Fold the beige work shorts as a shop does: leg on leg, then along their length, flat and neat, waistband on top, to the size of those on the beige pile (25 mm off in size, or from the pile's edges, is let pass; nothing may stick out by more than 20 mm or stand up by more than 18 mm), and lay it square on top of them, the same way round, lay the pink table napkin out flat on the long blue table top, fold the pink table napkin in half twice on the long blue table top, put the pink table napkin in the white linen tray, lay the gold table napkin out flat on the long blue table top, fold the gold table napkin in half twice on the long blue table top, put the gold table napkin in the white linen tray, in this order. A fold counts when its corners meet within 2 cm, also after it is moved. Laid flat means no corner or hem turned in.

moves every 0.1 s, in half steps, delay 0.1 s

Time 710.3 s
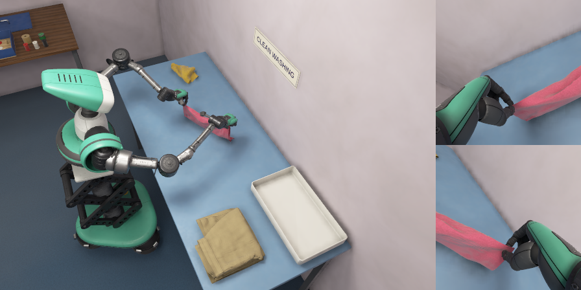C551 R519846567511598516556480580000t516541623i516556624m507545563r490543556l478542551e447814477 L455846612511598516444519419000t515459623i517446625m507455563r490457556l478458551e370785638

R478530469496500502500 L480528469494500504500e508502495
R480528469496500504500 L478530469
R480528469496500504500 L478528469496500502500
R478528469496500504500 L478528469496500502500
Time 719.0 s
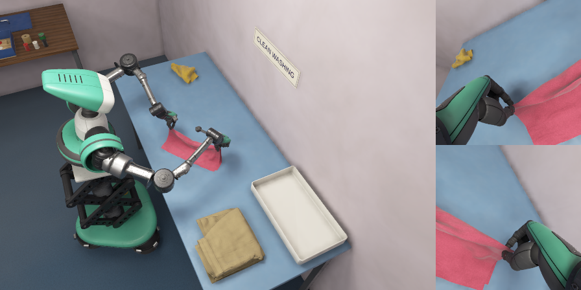C551 R507855535494599491550511586000t516541623i516555624m507545563r490543556l478542551e444814456 L439856574493599490450488414000t515459623i517446625m507455563r490457556l478458551e383785626

R516528531510500495500 L516530531510500493500
R518528533510500495500 L516528531510500495500
R518530533508500495500e504508524 L518528533508500495500e500506500
R518528533508500493500 L518530533508500493500e500502500
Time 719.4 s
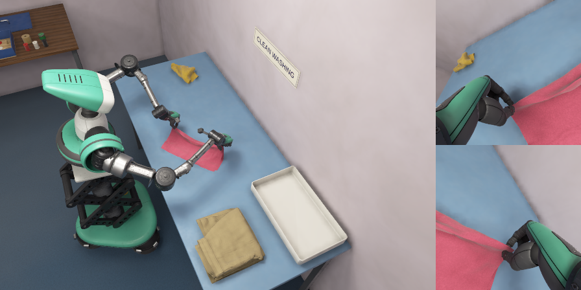C551 R511861541497600496550504586000t516541623i516555624m507545563r490543556l478542551e444817460 L442861581497600496450495414000t515459623i517446625m507455563r490457556l478458551e383788627

R518524533510500493500 L518528533508500493500e502510500
R518526533510500495500 L518524533510500495500e502512500
R520524535510500495500 L520522535510500495500e502510500
R520518537510500493500 L520520537510500493500
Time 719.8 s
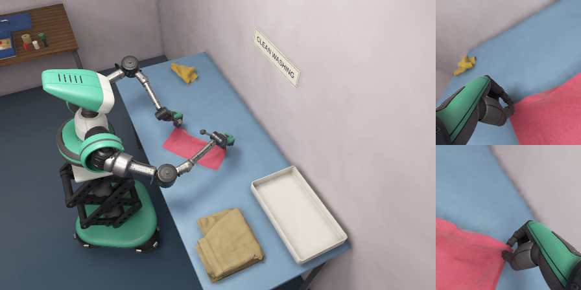C551 R515867549501600503550497586000t516541623i516555624m507545563r490543556l478542551e445820466 L447868589501600503450503414000t515459623i517446625m507455563r490457556l478458551e383789627

R518520537510502493500 L518520537510500493500
R520512535510502493500 L518514535510500493500
R516510529508500493500 L516510529508500495500
R514506523506500496500i506470484 L514506523506500496500
